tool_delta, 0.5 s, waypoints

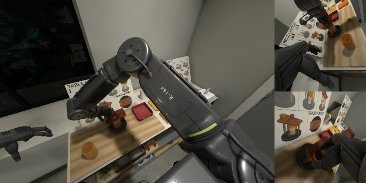R -177 454 311, -1 100 0, 65 1 76, 19, tips 13 18 105, 13 61 106, 5 37 62, -9 33 56, -18 33 50. L -391 385 138, 0 100 0, -49 0 -87, 81, tips 13 11 103, 20 -89 104, 5 -90 105, -9 -34 55, -18 -33 50. Base. Camera 591, 0 64 77, 100 0 0

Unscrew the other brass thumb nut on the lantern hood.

R499501500500500482481t499506500i500493500m500500500r500500500l500500500 L500500500t500500500m500500500r500500500l500500500 B500500500
